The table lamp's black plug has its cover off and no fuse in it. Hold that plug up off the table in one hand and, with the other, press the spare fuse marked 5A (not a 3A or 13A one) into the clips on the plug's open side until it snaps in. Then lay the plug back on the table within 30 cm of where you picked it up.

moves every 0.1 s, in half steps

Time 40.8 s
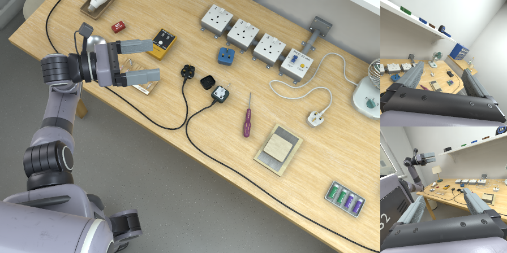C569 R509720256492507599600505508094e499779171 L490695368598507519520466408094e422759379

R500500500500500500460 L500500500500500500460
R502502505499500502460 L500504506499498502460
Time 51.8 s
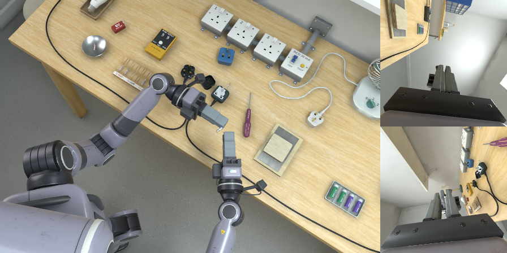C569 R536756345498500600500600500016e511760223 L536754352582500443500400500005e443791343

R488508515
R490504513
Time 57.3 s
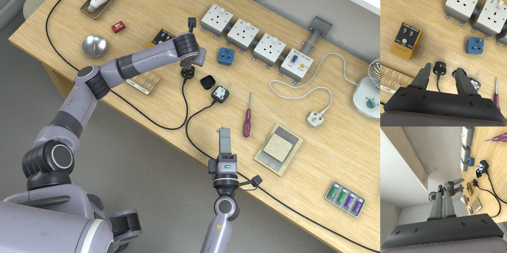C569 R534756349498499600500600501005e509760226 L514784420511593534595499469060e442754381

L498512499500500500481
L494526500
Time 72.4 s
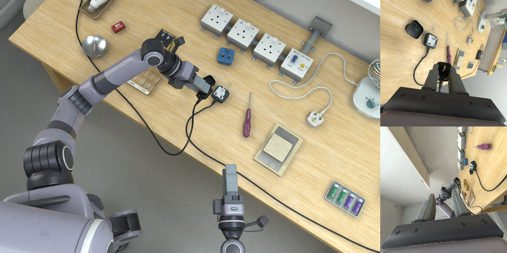C569 R536756322497500600498600500040e520756196 L523773388567573487566433465027e427770373

L484528552521490528500
L484528552519488527500
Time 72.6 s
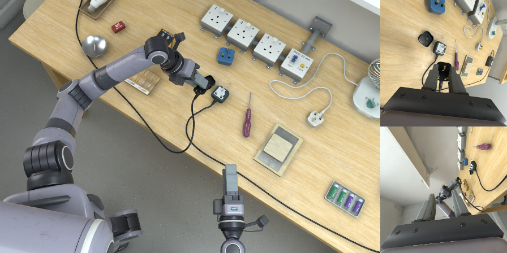C569 R536756322497500600497600500040e520756196 L521776394559581495574444463027e428766376

L484526552519490527500
L484524552519490527500
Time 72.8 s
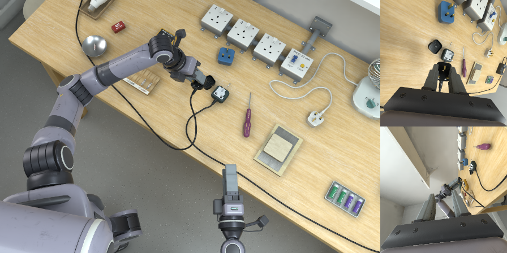C569 R536756322497500600497600500040e520756196 L519779400550586504581455462027e428762378

L484524552521490528500
L484524552521490528500
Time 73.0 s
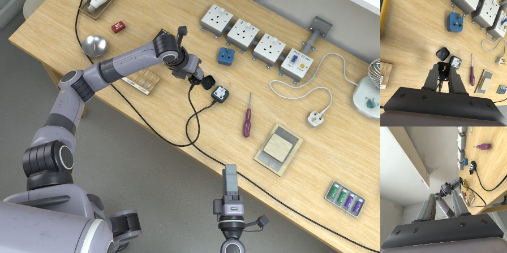C569 R536756322497500600497600500040e520756196 L518782406540591513587467463027e430759380

L484524552519490527500
L485526550519490527500
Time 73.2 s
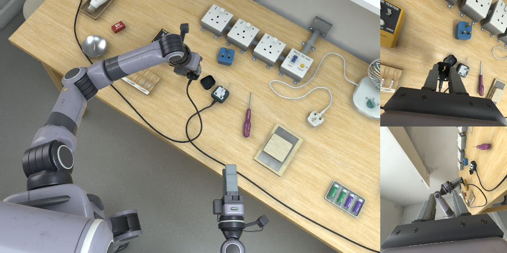C569 R536756322497500600497600500040e520756196 L516785412530593521591479464027e433757381

L484528545519492527500
L487536538515494521500
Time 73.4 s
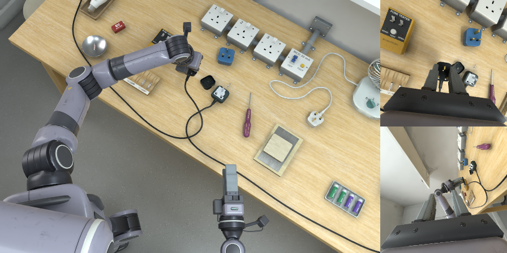C569 R536756322497500600497600500040e520756196 L514788417520594528594491466027e436755381

L489546528513494516500
L493550519508496512500
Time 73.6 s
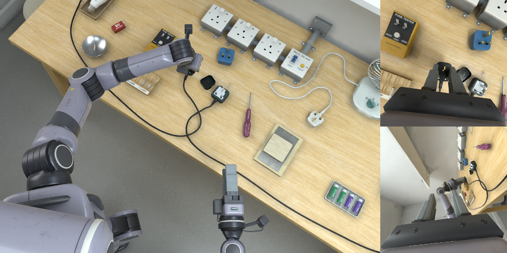C569 R536756322497500600497600500040e520756196 L513794419514594532595497468027e438756381

L496544511506498507500
L499532504503498503500
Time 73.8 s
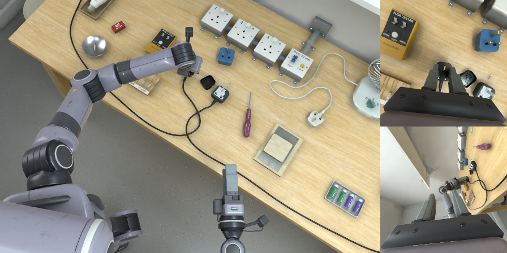C569 R536756322497500600497600500040e520756196 L513798420511593534595500469027e438758380

L498522499
L500512500
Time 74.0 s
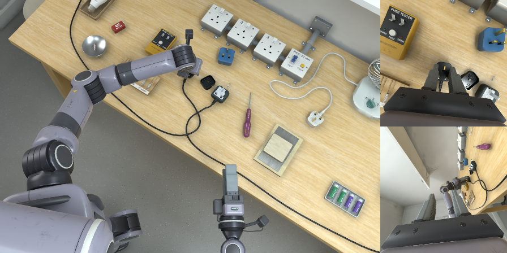C569 R536756322497500600497600500040e520756196 L513800420511593534595500469027e439758379

L500508500
hold
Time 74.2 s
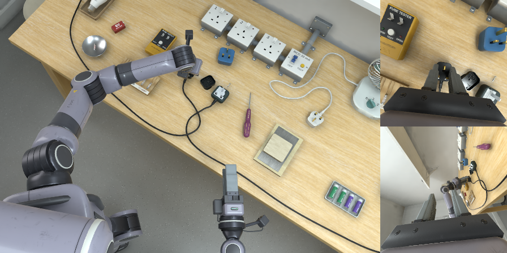C569 R536756322497500600498600500040e520756196 L513801420511593534595500469027e439759379

hold
hold
L500500500500500500523
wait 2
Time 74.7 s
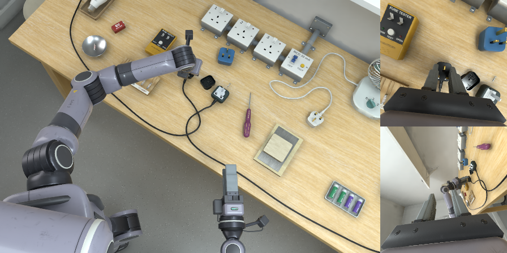C569 R536756322497500600497600500040e520756196 L513801420511593534595500469027e439759379

hold
hold
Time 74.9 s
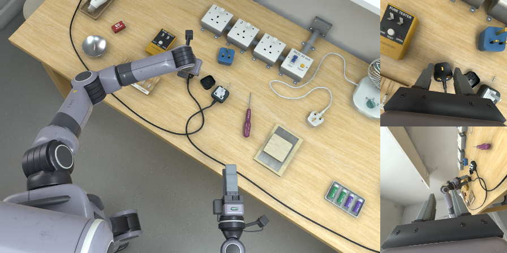C569 R536756322497500600497600500040e520756196 L513801420511593534595500469050e439759379

hold
L500494500
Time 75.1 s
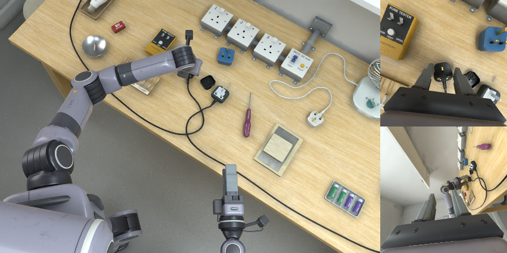C569 R536756322497500600497600500040e520756196 L513801420511593534595500469050e439759379

L500486500
L500470500
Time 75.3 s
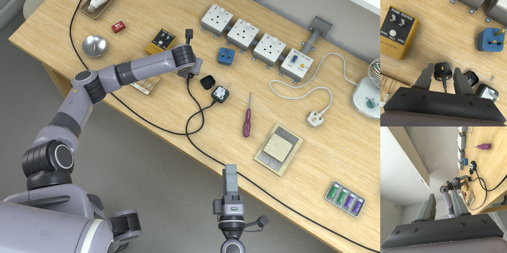C569 R536756322497500600497600500040e520756196 L513799420511593534595500469050e439758379

L500452500
L496438494
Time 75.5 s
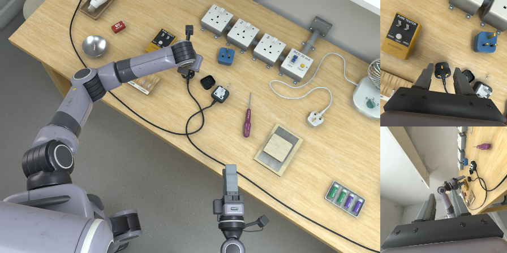C569 R536756322497500600497600500040e520756196 L512793420511593534595500469050e439756380

L486432481e490484509
L479430472e483484510
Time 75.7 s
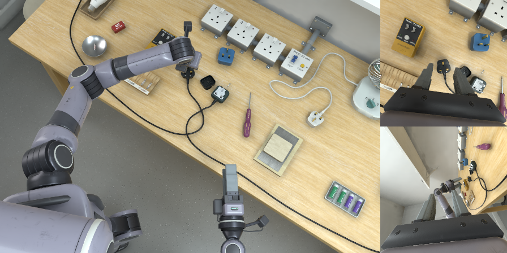C569 R536756322497500600497600500040e520756196 L511785417511593534595500469050e438754381

L474432468e479482511
L475442471
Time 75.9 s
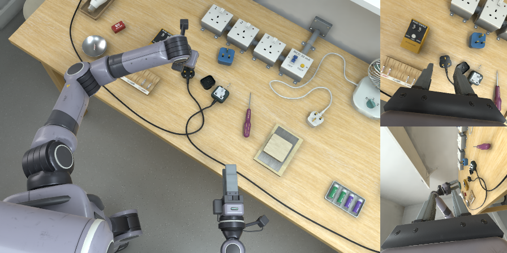C569 R536756322497499600497600500040e521756196 L508777414511593535595500469050e435752383

L482462480
L492480488e491484507
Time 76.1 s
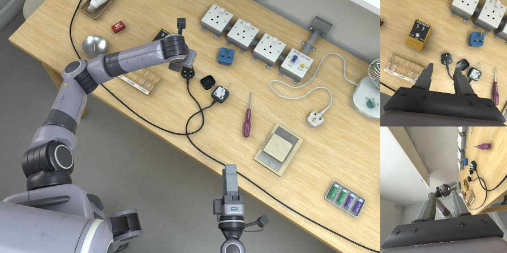C569 R536756322497499600497600500040e521756196 L506774412511593534595500469050e434751383

L495492496
hold
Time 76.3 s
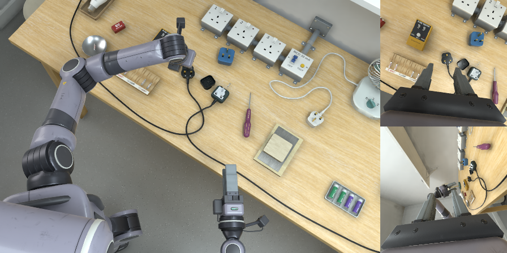C569 R536756322497500600497600500040e521756196 L506773412511593534595500469050e433749384

hold
hold
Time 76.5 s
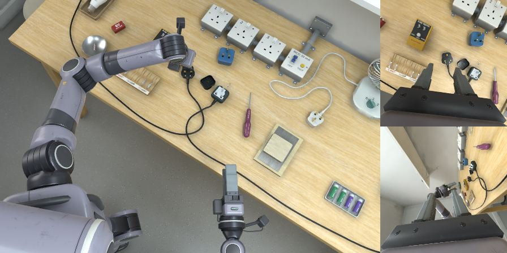C569 R536756322497500600497600500040e521756196 L505773412511593534595500469050e433749384

hold
hold
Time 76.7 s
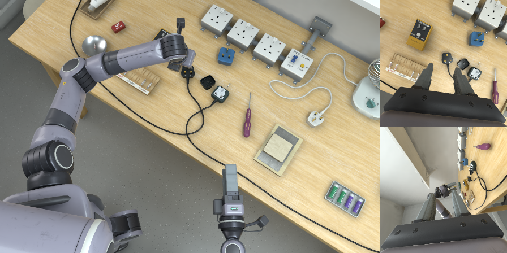C569 R536756322497500600497600500040e521756196 L505773412511593534595500469050e433749384

hold
hold
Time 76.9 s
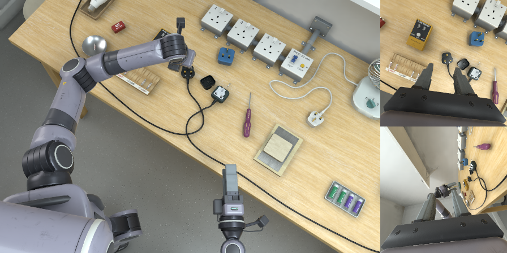C569 R536756322497500600497600500040e521756196 L505773412511593534595500469050e433749384

done
